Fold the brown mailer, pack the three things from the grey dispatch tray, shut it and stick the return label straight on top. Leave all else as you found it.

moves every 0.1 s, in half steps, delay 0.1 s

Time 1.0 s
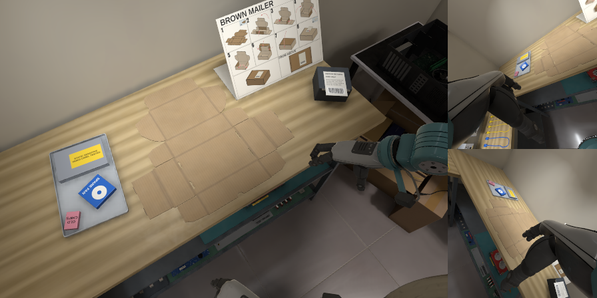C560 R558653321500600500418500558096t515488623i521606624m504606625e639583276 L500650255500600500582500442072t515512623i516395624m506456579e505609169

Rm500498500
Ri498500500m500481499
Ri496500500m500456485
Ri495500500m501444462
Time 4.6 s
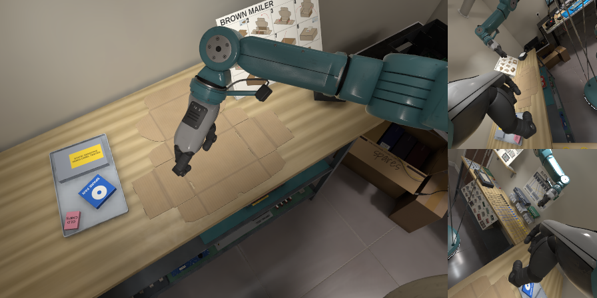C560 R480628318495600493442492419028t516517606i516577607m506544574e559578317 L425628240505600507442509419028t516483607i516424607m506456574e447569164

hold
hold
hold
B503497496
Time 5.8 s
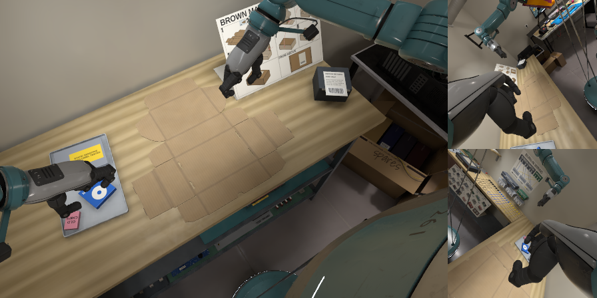C560 R506628367493600495423492436028t516517606i516577607m506544574e580578343 L434628306507600505423509436028t516483607i516424607m506456574e436569220

B532469450
B524477463
B514486478
hold
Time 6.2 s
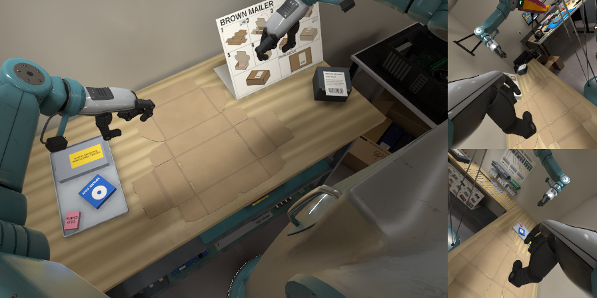C560 R526629391493600495415491448028t516517606i516577607m506544574e597578357 L446628340507600504415508448028t516483607i516424607m506456574e436569259

hold
hold
hold
hold
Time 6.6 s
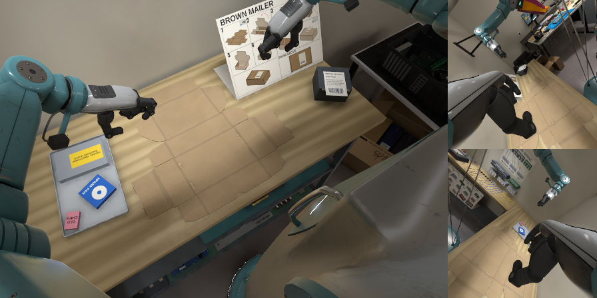C560 R527628389493600496415492448028t516517606i516577607m506544574e599578358 L446628339507600504415509448028t516483607i516424607m506456574e437569261

hold
hold
hold
R499500498
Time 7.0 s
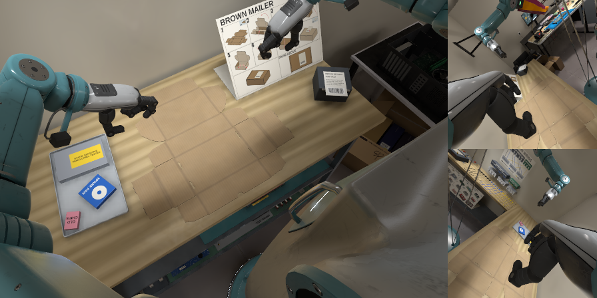C560 R527628390493600496415492448028t516517606i516577607m506544574e599578358 L446628340507600504415508448028t516483607i516424607m506456574e437569261

hold
hold
R500498500
hold
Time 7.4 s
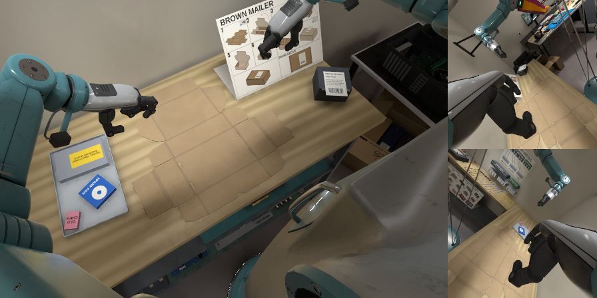C560 R527628390493600496415492448028t516517606i516577607m506544574e599578358 L446628340507600504415508448028t516483607i516424607m506456574e437569261

Re504506502 Le496506498
Re504512502 L500498500e494510497
Re505516504 Le494512497
Re505516504 Le494512497
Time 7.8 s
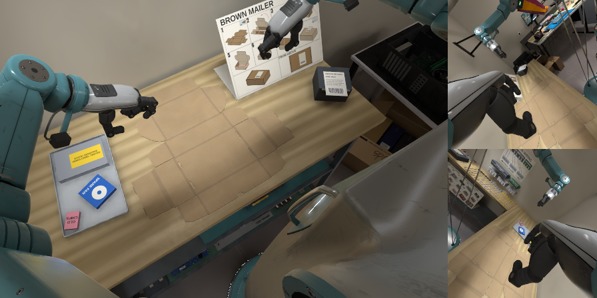C560 R527628390493600496415492448028t516517606i516577607m506544574e599579359 L446628340507600504415508448028t516483607i516424607m506456574e436570261

Re506520506 Le493516495
Re506522506 Le491518496
R500498500e506524506 Le491520496
Re506524506 Le491522496
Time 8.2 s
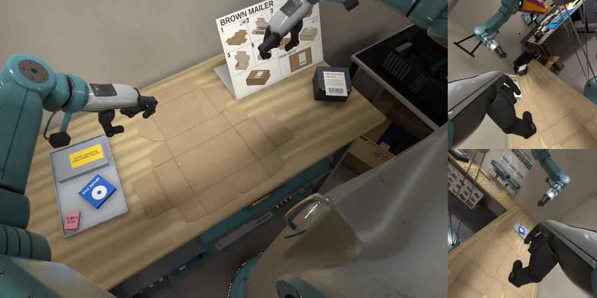C560 R527628390493600496415492448028t516517606i516577607m506544574e600583360 L446628340507600504415508448028t516483607i516424607m506456574e434574260

Re505526509 Le491524496
Re505528509 Le489524497
Re503530510 Le490526499
Re503530510 Le490526499
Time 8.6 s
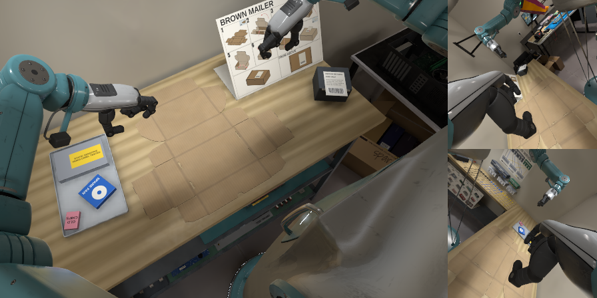C560 R527628390493600496415492448028t516517606i516577607m506544574e602588361 L446628340507600504415508448028t516483607i516424607m506456574e432578259

Re503530510 Le490528499
Re502530511 Le491528501
Re501530509 Le491528501
Re499528510 Le491526501
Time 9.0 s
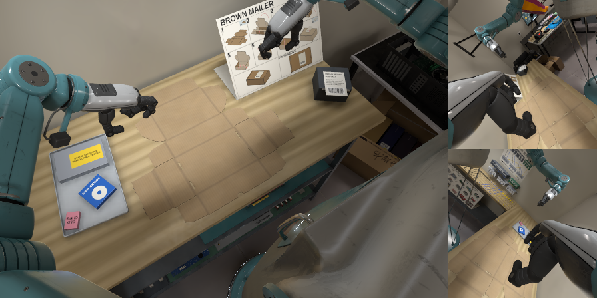C560 R527628390493600496415492448028t516517606i516577607m506544574e602595363 L446628340507600504415508448028t516483607i516424607m506456574e430584259

Re499528510 Le492526502
Re499528510 Le492526502
Re499528510 Le493526504
Re497526511 Le493526504
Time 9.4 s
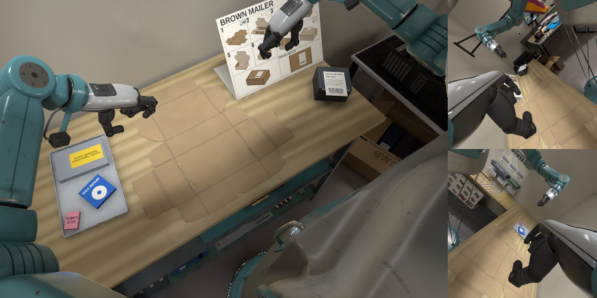C560 R527628390493600496415492448028t516517606i516577607m506544574e602601366 L446628340507600504415508448028t516483607i516424607m506456574e429590259

Re497526511 Le493526504
Re497526511 Le493526504
R500502500e497526511 Le494526506
Re496524509 Le494524506
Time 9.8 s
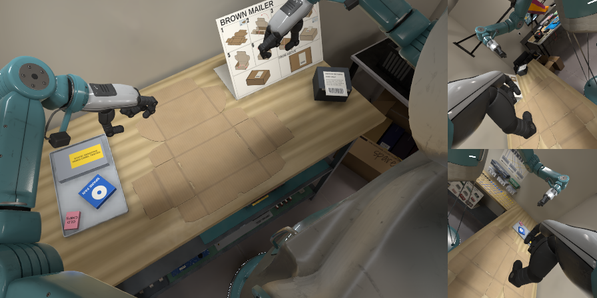C560 R527628390493600496415492448028t516517606i516577607m506544574e602607368 L446628340507600504415508448028t516483607i516424607m506456574e427595260

Re496520509 L500500500e496520505
Re495516507 Le496516505
Re497514506 Le498512504
L500502500
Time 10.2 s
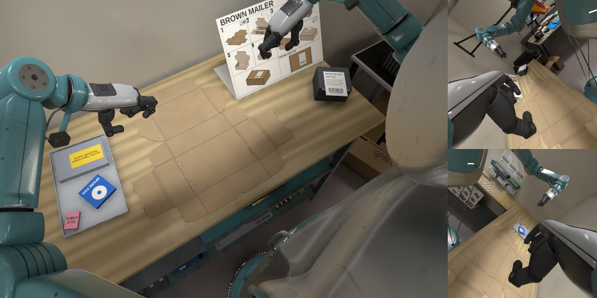C560 R527628390493600496415492448028t516517606i516577607m506544574e601611370 L446628340507600504415509448028t516483607i516424607m506456574e426600260

R500502500e498508504 Le499508503
Re499508503 L500502500
hold
hold
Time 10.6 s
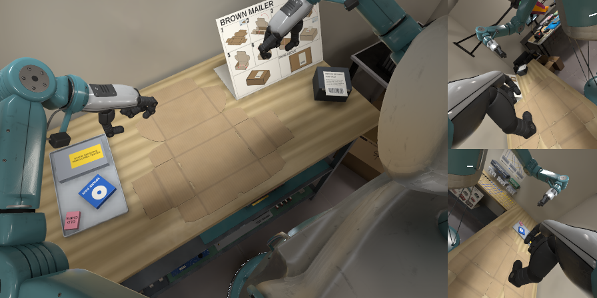C560 R527628390493600496415492448028t516517606i516577607m506544574e600613371 L446628340507600504415508448028t516483607i516424607m506456574e426602261

hold
R500502500
hold
hold
R500502500 L500502500
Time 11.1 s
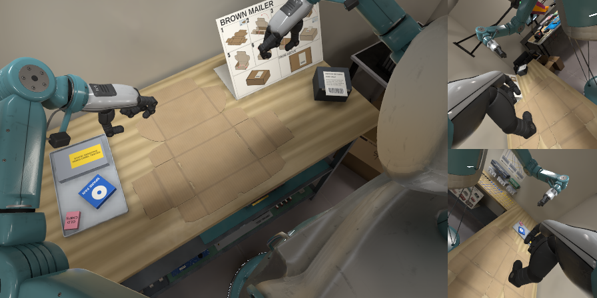C560 R527628390493600496415492448028t516517606i516577607m506544574e600613371 L446628340507600504415508448028t516483607i516424607m506456574e426602261

R500508500 L500508500e502512503
R500516500e496522500 L500516500e503530505
R500528500e494534501 L501528502e504544507
R498536501e497542502 L500536500e501552506
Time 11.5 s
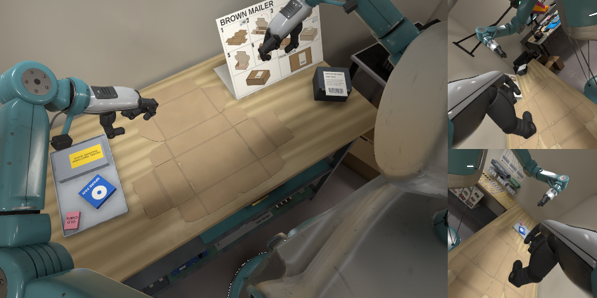C560 R527631390493600496415492448028t516517606i516577607m506544574e600615371 L446631340507600504415509448028t516483607i516424607m506456574e426604261

R499542503e498548504 L498544501e501556506
R500552500e498554501 L500552500e501562506
R500552500e498552501 L501550502e500558504
R500544500e499548503 L501544502e498552504
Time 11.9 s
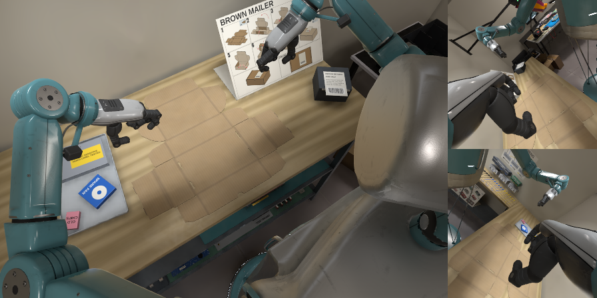C560 R527641390493600496415492448028t516517606i516577607m506544574e599625371 L446640340507600504415509448028t516483607i516424607m506456574e426616262

R500544500e499548505 L500544500e498552504
R500546500e499548505 L500546500e498552504
R501542502e499546505 L500542500e498550504
R501538502e500544507 L500538500e496546505
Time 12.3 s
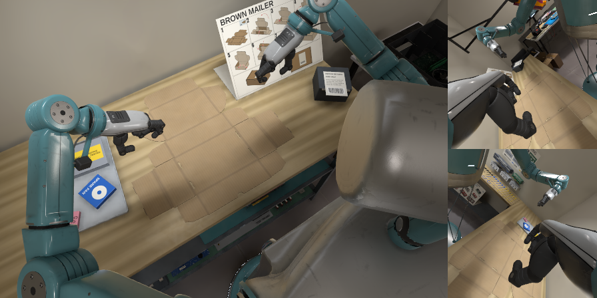C560 R527650390493600496415492448028t516517606i516577607m506544574e599635371 L446650340507600504415508448028t516483607i516424607m506456574e426628263

R500540500e500546507 L500542500e496550505
R500546500e500548507 L498546501e496552505
R500544500e500548507 L498544501499500498500e496552505
R500544500e500548507 L500542500e496550505
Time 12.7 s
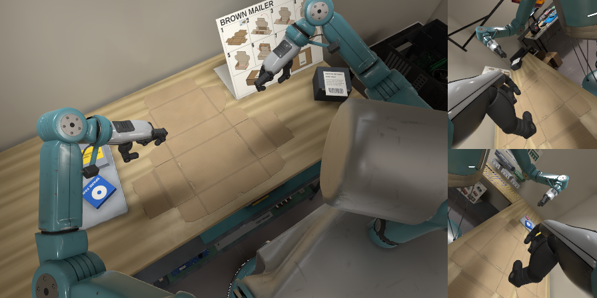C560 R527659391493600496415492448028t516517606i516577607m506544574e600645373 L446659341507600504415509448028t516483607i516424607m506456574e425638264

R500542500e498546508 L500540500e495550503
R500542500499500498500e498548508 L500542500e495550503
R500542500e498548508 L500544500e495552503
R498540501e500548507 L500542500e493550504
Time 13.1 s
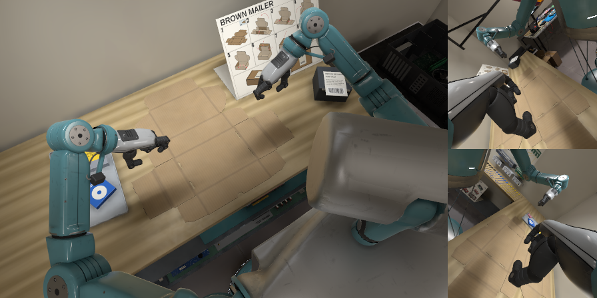C560 R527668391493600495415492448028t516517606i516577607m506544574e600656374 L446668341508600504415509448028t516483607i516424607m506456574e424649265

R500542500e502548508 L500542500e493550504
R500542500e502550508 L500542500e493552504
R500546500e502552508 L500546500e493554504
R500544500e502550508 L500544500e493552504
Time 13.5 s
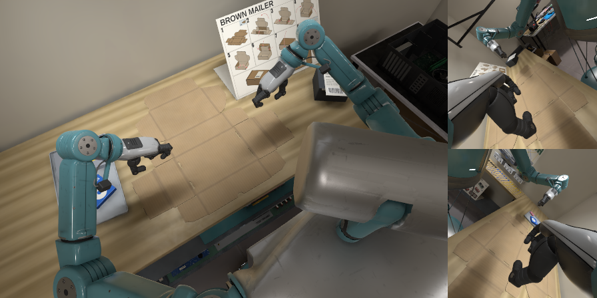C560 R527677391493600495415492448028t516517606i516577607m506544574e600666376 L446677341508600504415509448028t516483607i516424607m506456574e423660265

R500542500e502548508 L500542500e494552506
R500540500e502548508 L499540498e494550506
R499538498e501546509 L501538497e494550506
R499530498e500542512 L500530500e492546507
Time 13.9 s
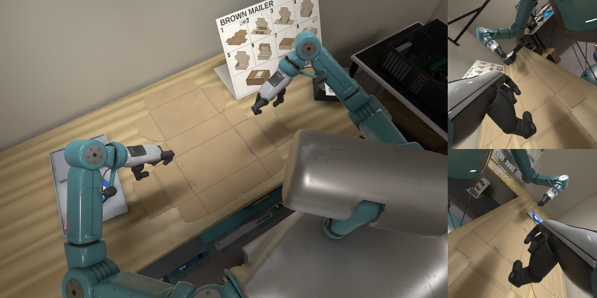C560 R527686391493600495415492448028t516517606i516577607m506544574e600676378 L446686340508600504415509448028t516483607i516424607m506456574e421671266

R502520499501500502500e500532512 L500520500501500502500e493536508
Re501518506 L500510500e496520505
L502502499e501506502
hold
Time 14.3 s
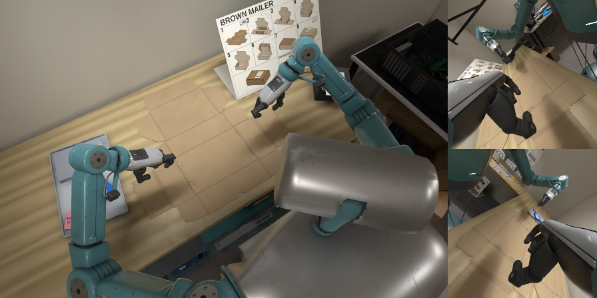C560 R527689390493600496415492448028t516517606i516577607m506544574e600683380 L446689340507600504415508448028t516483607i516424607m506456574e420678267

hold
hold
L500502500
R498504504 L498504504
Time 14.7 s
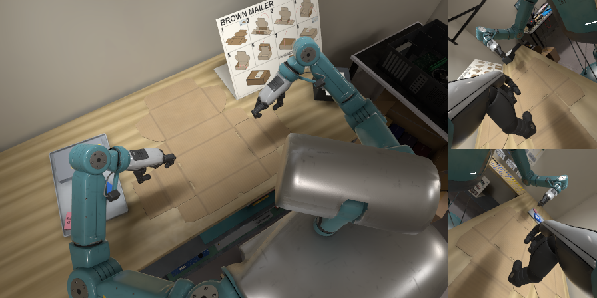C560 R527689390493600496415492448028t516517606i516577607m506544574e600683380 L446689340507600504415508448028t516483607i516424607m506456574e420678267

R482526524 L488526530
R465550548 L478550557
R456562560 L472562572
R456562563500500500500 L471560574
